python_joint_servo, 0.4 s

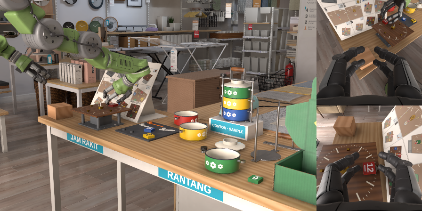R joints 9 41 22 12 80 -93 19, 685 -91 109, 17 76 -63, 98 -22 0, 44, tips 18 -30 146, 18 30 146, -18 30 146, -18 -31 146. L joints 24 -26 73 58 81 -104 55, 559 205 197, 53 -59 -62, -74 -67 0, 21, tips 18 18 147, 18 -18 147, -18 -18 147, -18 18 147. Torso joints 761. Base. Camera -661 -1199 462, 82 52 -22, 54 -84 0
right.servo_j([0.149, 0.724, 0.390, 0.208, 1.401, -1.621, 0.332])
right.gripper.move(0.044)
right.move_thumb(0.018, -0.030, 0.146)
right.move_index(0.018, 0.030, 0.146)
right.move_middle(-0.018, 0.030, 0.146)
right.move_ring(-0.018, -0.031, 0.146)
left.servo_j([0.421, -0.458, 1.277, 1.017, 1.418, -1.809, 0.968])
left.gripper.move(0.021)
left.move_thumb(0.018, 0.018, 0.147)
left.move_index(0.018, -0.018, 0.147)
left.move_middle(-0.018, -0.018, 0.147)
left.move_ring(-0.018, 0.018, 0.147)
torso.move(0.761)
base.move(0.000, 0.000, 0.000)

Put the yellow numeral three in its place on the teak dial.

right.servo_j([0.284, 0.463, 0.720, 0.225, 1.432, -1.785, 0.420])
right.gripper.move(0.045)
right.move_thumb(0.018, -0.030, 0.147)
right.move_index(0.018, 0.031, 0.146)
right.move_middle(-0.018, 0.031, 0.146)
right.move_ring(-0.018, -0.031, 0.147)
left.servo_j([0.421, -0.457, 1.276, 1.016, 1.418, -1.809, 0.967])
left.move_thumb(0.019, 0.018, 0.146)
left.move_index(0.018, -0.019, 0.146)
left.move_middle(-0.018, -0.019, 0.146)
left.move_ring(-0.018, 0.018, 0.146)
